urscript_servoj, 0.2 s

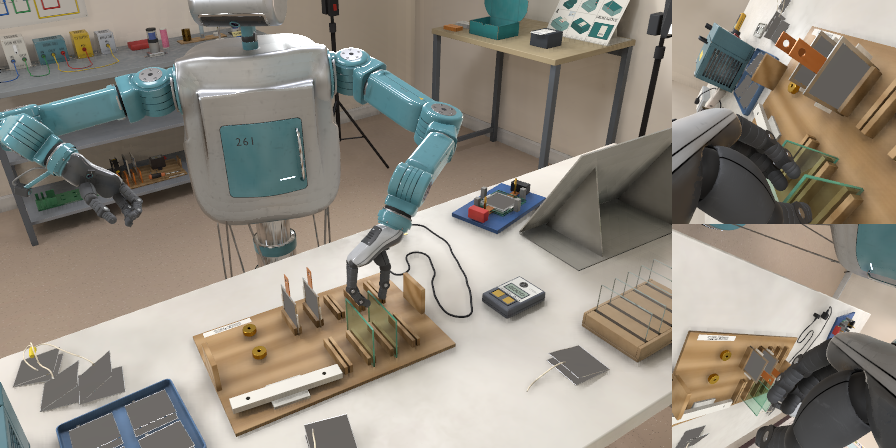R joints 75 75 -59 104 125 -63 -142, 493 -281 271, 80 42 -43, -59 70 -41, 22, tips 15 29 125, 24 65 125, 6 66 125. L joints 77 34 -75 70 91 -54 -50, 612 163 98, 24 7 -97, -29 96 0, 22, tips 15 -29 124, 24 -66 125, 6 -65 125. Torso joints 387. Base. Camera 1507 -17 785, -86 11 -50, 16 98 -6
servoj([1.3018, 1.3089, -1.0261, 1.8117, 2.1865, -1.1047, -2.4799]) # right
rq_move(197) # right
set_thumb([0.015, 0.029, 0.125]) # right
set_index([0.024, 0.065, 0.125]) # right
set_middle([0.006, 0.066, 0.125]) # right
servoj([1.3440, 0.5933, -1.3041, 1.2193, 1.5894, -0.9372, -0.8646]) # left
rq_move(197) # left
set_thumb([0.015, -0.029, 0.124]) # left
set_index([0.024, -0.066, 0.125]) # left
set_middle([0.006, -0.065, 0.125]) # left
set_torso([0.387])
set_base([0.000, 0.000, 0.0000])

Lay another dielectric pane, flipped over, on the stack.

set_thumb([0.015, 0.029, 0.124]) # right
servoj([1.3347, 0.5835, -1.3024, 1.1992, 1.5895, -0.9293, -0.8808]) # left
rq_move(195) # left
set_index([0.023, -0.066, 0.125]) # left
set_middle([0.007, -0.066, 0.125]) # left
set_base([0.000, 0.000, 0.0001])
